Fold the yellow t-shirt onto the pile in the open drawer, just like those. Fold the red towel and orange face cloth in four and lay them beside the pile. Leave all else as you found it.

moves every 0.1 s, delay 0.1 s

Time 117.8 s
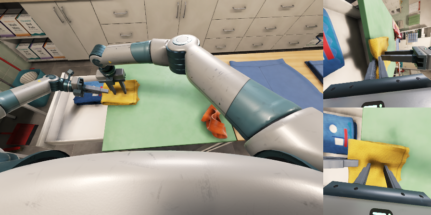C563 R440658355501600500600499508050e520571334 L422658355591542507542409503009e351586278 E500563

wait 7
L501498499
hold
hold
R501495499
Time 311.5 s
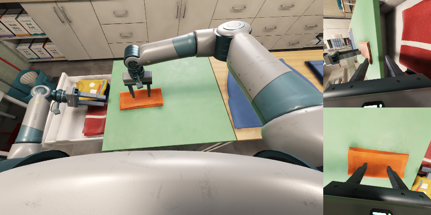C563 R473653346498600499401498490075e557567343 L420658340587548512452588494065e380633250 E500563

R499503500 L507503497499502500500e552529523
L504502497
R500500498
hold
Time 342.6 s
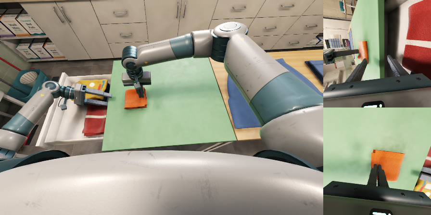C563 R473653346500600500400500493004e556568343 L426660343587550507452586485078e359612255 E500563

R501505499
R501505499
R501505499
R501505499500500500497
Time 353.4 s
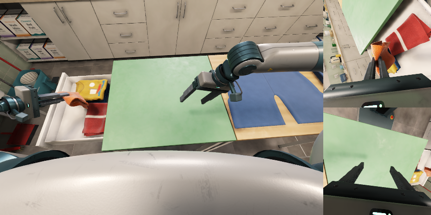C563 R539624321468595506405469492100e645555305 L380636335536568563477572435012e346584207 E500563

R522497495 L476505493498481504500e508508487
R515498496501500501500 L478505493498482504500e509512489
L480504493498483504500
L482504494498483503500
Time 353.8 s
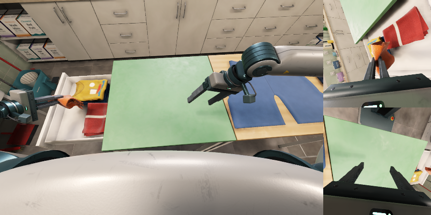C563 R545624320466594506406467492100e651554298 L372638333519571567488570429012e349587203 E500563

L484505495498484503500
L487506496498487503500
L490507496499490503500
L492509496499493502500
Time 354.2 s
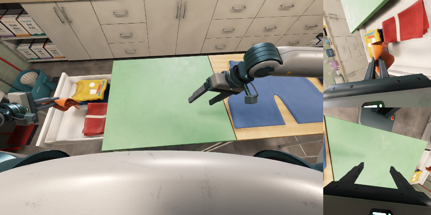C563 R546624320466594506406467492100e651554298 L367640332505573568498568427012e352593202 E500563

L493511496499495501500
L494512497499496501500
L495514497499496501500
L496513498500496501500
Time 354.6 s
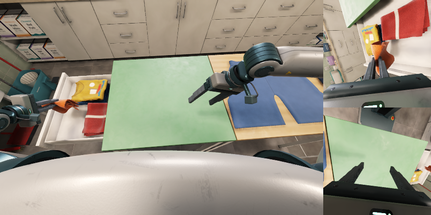C563 R546623320466594506406467492100e651554298 L364644331500574567501567426012e354596201 E500563

R501499499 L497512498500496500500
L497511498500497500500
L498510498499497500500
hold
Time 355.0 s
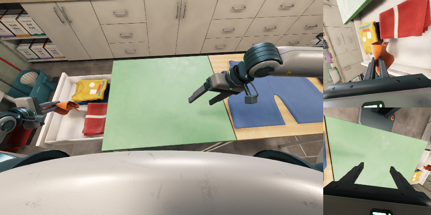C563 R546623320466594506406467492100e651554298 L363648330497574567504567426012e356599201 E500563

L500503499
hold
hold
hold
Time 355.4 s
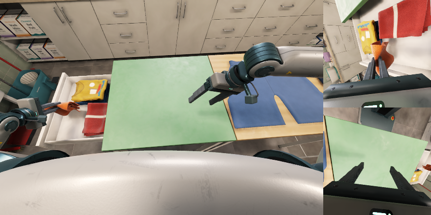C563 R546623320466594506406467492100e651554298 L363650330496575566505566425012e357600201 E500563

hold
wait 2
L500500502501500500500
L499501505
L498502507
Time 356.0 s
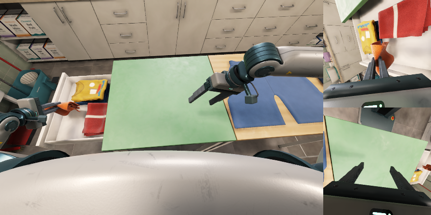C563 R546623320466594506406467492100e651554298 L362650331496574567505567426012e357600202 E500563

L498503509501500500500
L499504510
L499504511
L499505510501500501500
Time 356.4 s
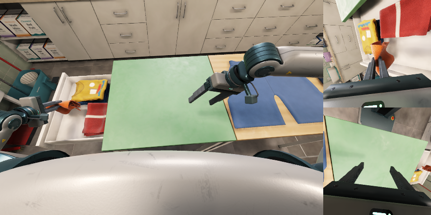C563 R546623320466594506406467492100e651554298 L362652334496574567505567426012e356601204 E500563

L499507509502500501500
L499508508
L500510507502500500500
L499511507
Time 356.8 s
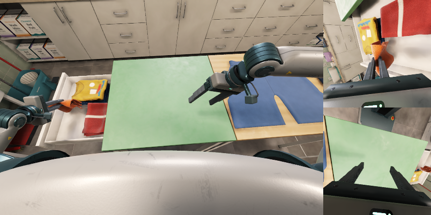C563 R546623320466594506406467492100e651554298 L361654338495573568504569427012e357604207 E500563

L500513505
L500513503501499500500
L501511501
L501510497501500500500
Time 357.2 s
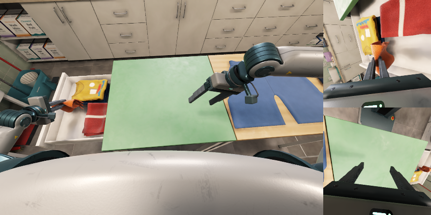C563 R546623320466594506406467492100e651554298 L361659339495572569504569428012e359607208 E500563

L500508493501500500500
L501508488
L501507486
L501506485
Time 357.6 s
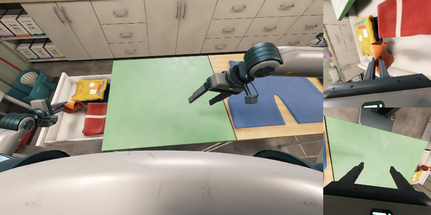C563 R546623320466594506406467492100e651554298 L361662336495572570504570429012e360608205 E500563

L501506486
L501506487
L502507488499500500500
L502507488
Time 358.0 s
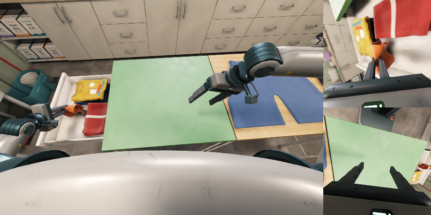C563 R546623320466594506406467492100e651554298 L362664332495572570504570428012e362607201 E500563

L501507489
L501507489499500500500
L501507490
L501506490498500500500
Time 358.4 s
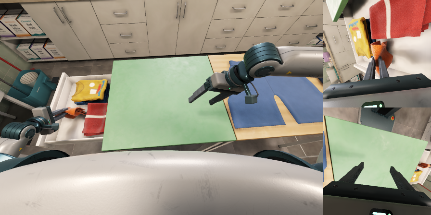C563 R546623320466594506406467492100e651554298 L362667329495573569504569428012e363607198 E500563

L501506491
L501505492
L501504493
L501504494
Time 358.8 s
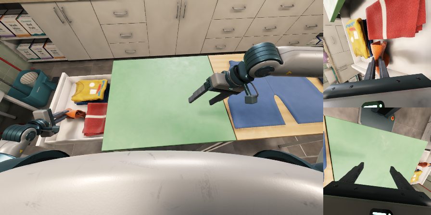C563 R546623320466594506406467492100e651554298 L362669327495573568504568427012e364607197 E500563

L500503494499500499500
hold
hold
hold
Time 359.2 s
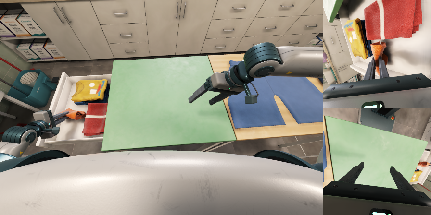C563 R546623320466594506406467492100e651554298 L362670325496574567505567426012e363606196 E500563

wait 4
L501500499
L501501497
L501502495
L501503494499500500500
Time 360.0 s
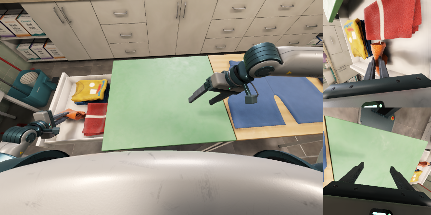C563 R546623320466594506406467492100e651554298 L362671325496574567505567426012e364606196 E500563

L501504494
L501504494498499500500
L501504493
L501504493
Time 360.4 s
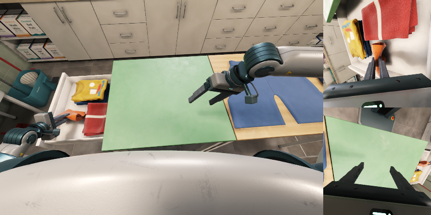C563 R546623320466594506406467492100e651554298 L362672323495575566505566425012e364607195 E500563

L501504493499500500500
L500505493498500500500
L500505494
L500505494498500500500
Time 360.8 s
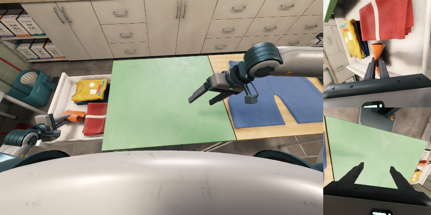C563 R546623320466594506406467492100e651554298 L362674321495576564505565424012e365606194 E500563

L501505494
L501505494499500500500
L501505494499500500500
L501505494498500500500
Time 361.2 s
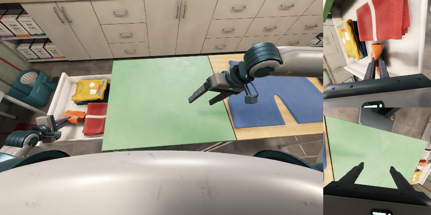C563 R546623320466594506406467492100e651554298 L363676319495577563505564423012e365606193 E500563

L501505494
L500506495498500500500
L500506495e498497501
L500506495e498498501
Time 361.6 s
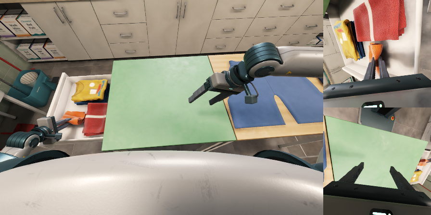C563 R546623320466594506406467492100e651554298 L363678318495578562505562422012e365606193 E500563

L501506495498500500500
L501506495
L501505495
L501506495499500500500
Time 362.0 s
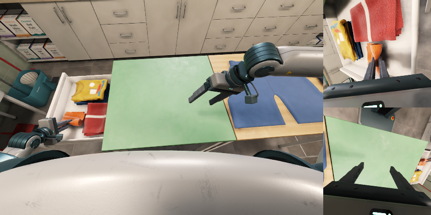C563 R546623320466594506406467492100e651554298 L363680316495579561505561421012e365606193 E500563

L500506495498500500500
L500506496
L500505497
L501505497499500499500
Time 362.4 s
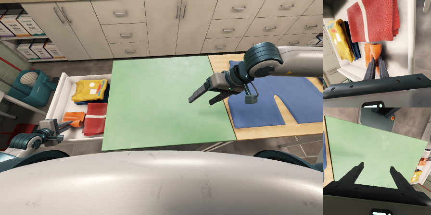C563 R546623320466594506406467492100e651554298 L363683315495580559505559420012e365606193 E500563

hold
hold
hold
L500498498500500500518
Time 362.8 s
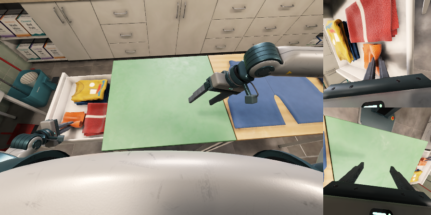C563 R546623320466594506406467492100e651554298 L363684315496581559505559419012e365606193 E500563

L500497497
L500496496
hold
hold
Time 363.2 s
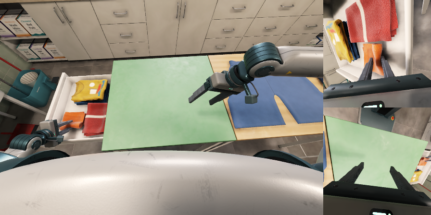C563 R546623320466594506406467492100e651554298 L363683314496581559505559419030e365605193 E500563

L501498498
L501498497
L501498495
L500498492
L500498491499500500500
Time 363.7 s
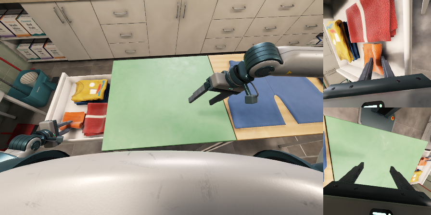C563 R546623320466594506406467492100e651554298 L363682313496581559505559419030e365604191 E500563

L501497489
L501496489
L501494487499500500500
L501492487498500500500
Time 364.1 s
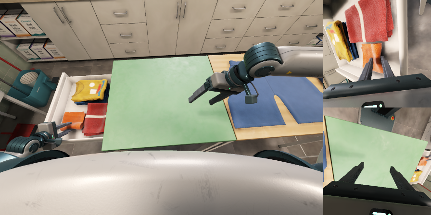C563 R546623320466594506406467492100e651554298 L363682310496581558505558419030e365602189 E500563

L501490487
L501488486497500500500
L501485487497500500500
L501482490497500500500e501494493
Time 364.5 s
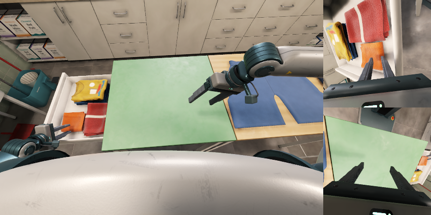C563 R546623320466594506406467492100e651554298 L363679306496583556505556417030e364598186 E500563

L501481493497500500500e504501496
L501480495496500500500e501500499
L500479497496500500500e495495503
L501479498495500500500e490491506
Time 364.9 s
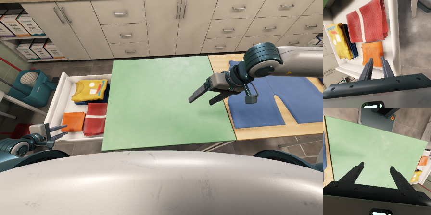C563 R546623320466594506406467492100e651554298 L364673303496585553505553415030e364598185 E500563

L500480499496500500500e492493506
L501481499496500500500e495497505
L501483498e499501504
L501485499498500500500e501504503
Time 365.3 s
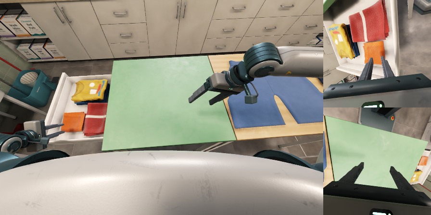C563 R546624320466594506406467492100e651554298 L364667303496588548506548413030e362596186 E500563

Le501504502
L500495499
hold
hold
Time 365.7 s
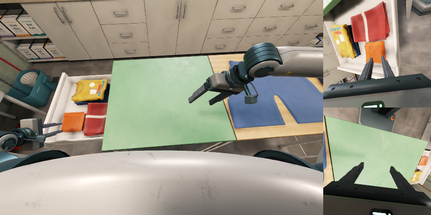C563 R546623320466594506406467492100e651554298 L364663303496588547506547412030e363597187 E500563

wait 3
L500499499
hold
hold
L500494499499500500500
L501488499
L502481498498500499500e498500504
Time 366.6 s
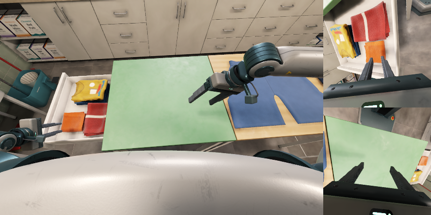C563 R546623320466594506406467492100e651554298 L363662303496588546506547412030e362596187 E500563

L503477498497500499540e502508504
L503472498497500500540
L504469498496500500540
L503466497496500500540e489492510
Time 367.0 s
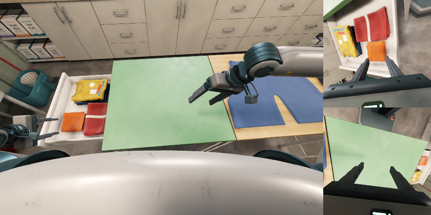C563 R546623320466594506406467492100e651554298 L364654302497590544506544410070e361597188 E500563

L504464497496500499500e492499512
L504462497496500499500e492500514
L504461497496500499500e488494516
L504460497495500500500e482486517
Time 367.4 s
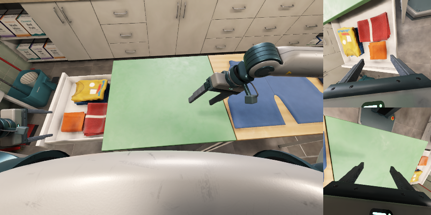C563 R546623320466594506406467492100e651554298 L366642302498592539506539408100e358596192 E500563

L504461497495500500500
L504463497496500500500
L504465497496500499500
L503468497497500499500
